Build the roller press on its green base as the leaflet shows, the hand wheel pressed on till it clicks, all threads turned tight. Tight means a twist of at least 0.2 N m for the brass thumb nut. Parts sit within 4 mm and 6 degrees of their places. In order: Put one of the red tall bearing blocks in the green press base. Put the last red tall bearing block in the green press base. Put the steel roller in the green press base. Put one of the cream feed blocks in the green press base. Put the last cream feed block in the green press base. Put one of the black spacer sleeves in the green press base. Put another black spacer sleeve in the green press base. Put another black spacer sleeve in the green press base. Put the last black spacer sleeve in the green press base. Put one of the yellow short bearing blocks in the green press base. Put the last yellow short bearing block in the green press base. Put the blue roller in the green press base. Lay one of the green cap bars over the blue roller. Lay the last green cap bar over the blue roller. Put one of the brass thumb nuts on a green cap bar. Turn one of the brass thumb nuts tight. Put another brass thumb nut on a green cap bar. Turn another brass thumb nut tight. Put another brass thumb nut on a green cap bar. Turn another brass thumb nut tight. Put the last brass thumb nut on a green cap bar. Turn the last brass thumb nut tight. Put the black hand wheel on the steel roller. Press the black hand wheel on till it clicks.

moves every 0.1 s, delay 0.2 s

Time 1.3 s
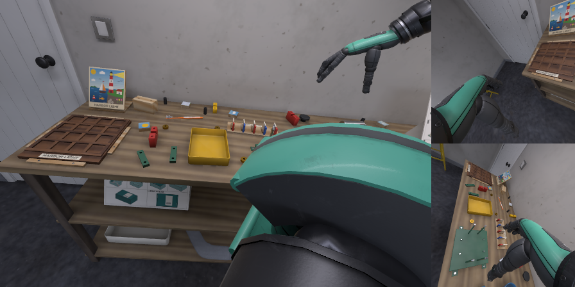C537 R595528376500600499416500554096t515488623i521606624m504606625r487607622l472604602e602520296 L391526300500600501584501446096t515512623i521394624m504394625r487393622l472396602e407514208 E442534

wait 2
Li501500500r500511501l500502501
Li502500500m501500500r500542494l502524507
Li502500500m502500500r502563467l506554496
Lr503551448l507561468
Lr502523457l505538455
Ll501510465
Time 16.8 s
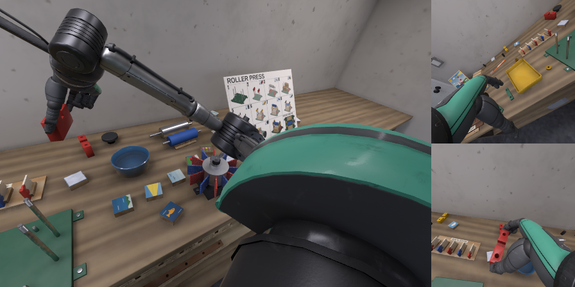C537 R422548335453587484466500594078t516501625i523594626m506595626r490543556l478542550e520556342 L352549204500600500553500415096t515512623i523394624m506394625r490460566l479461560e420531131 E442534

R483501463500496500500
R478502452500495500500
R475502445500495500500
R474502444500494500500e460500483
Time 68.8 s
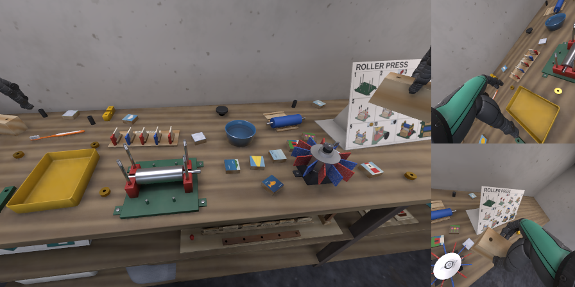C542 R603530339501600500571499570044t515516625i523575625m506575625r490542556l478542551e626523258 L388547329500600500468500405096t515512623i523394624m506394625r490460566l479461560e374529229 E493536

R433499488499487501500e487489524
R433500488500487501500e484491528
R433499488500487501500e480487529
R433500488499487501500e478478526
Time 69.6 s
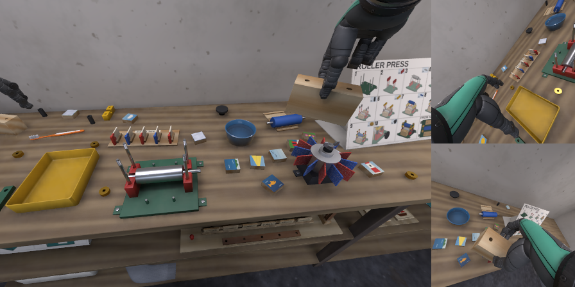C542 R553528329501600500544500590044t515516625i523575625m506575625r490542556l478542551e613511277 L388547329500600500468500405096t515512623i523394624m506394625r490460566l479461560e374529229 E493536

R434499488499487500500e462473520
R434499488500487501500e457479521
R434499488500487501500e455485521
R434499487500487501500e452487519
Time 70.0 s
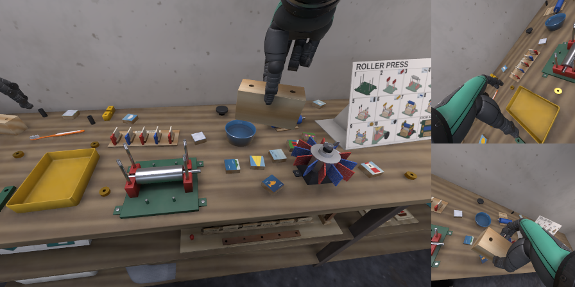C542 R523528323502600500525500597044t515516625i523575625m506575625r490542556l478542551e599498285 L388547329500600500468500405096t515512623i523394624m506394625r490460566l479461560e374529230 E493536

R434499487499487501500e450489516
R434500487500487501500e448490512
R436508488500488501500e450495510
R440519489500488501500e454501509
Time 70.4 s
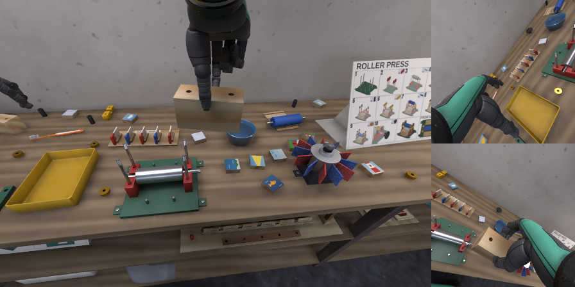C542 R496528318501600500507500600044t515516625i523575625m506575625r490542556l478542551e579492292 L388547329500600500468500405096t515512623i523394624m506394625r490460566l479461560e374529229 E493536

R453536492500491501500
R467550494500494501500
R484561497500497501500t501527493i500488498m499486496r500501500l500500499
R494564500
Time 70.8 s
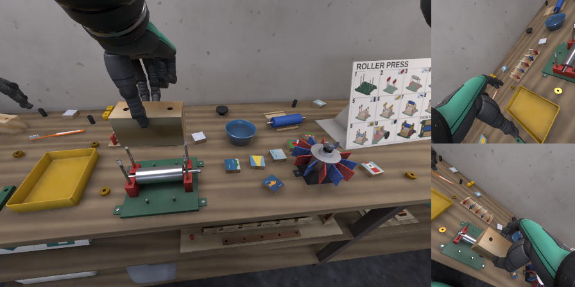C542 R473536314502600500491500600044t516516625i523575625m506575625r490542556l478542551e560492296 L388547329500600500468500405096t515512623i523394624m506394625r490460566l479461560e374529230 E493536

R500562501
R500556500
R500547499
R500538499
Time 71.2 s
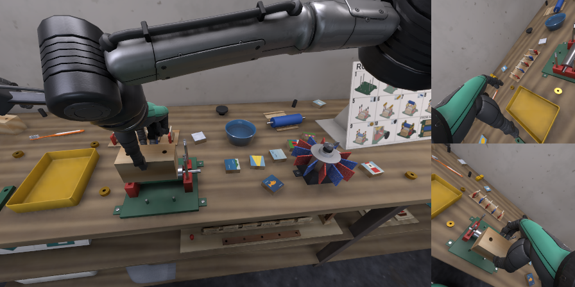C542 R468561313501600500489500599044t515516624i524575625m506575625r490543556l478542551e555502301 L388547329500600500468500405096t515512623i523394624m506394625r490460566l479461560e374529229 E493536

R500530500
R500523500
R501513500
R501504500
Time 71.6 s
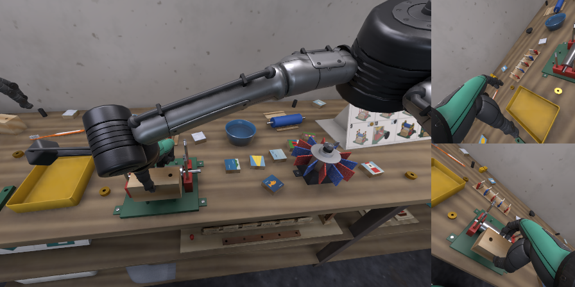C542 R468577313501600500488500599044t515516624i524575625m506575625r490543556l478542551e553510304 L388547329500600500468500405096t515512623i523394624m506394625r490460566l479461560e374529229 E493536

hold
hold
R497504499
R495509499501500499500
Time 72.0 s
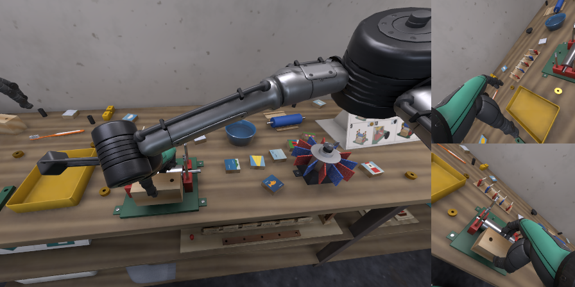C542 R468582313501600500488500599044t515516624i524575625m506575625r490543556l478542551e553512305 L388547329500600500468500405096t515512623i523394624m506394625r490460566l479461560e374529229 E493536

R496511499501500498500
R498509500
R499508500e496502500
R500508500e497502500
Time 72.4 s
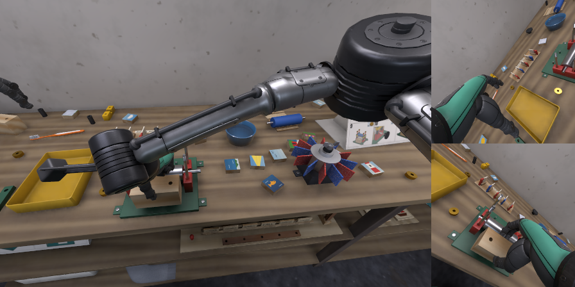C542 R467585313502600501488499599044t515516624i524575625m506575625r490543556l478542551e550514305 L388547329500600500468500405096t515512623i523394624m506394625r490460566l479461560e374529229 E493536

R501507500e498502500
R501506499e498502500
R500504499
hold
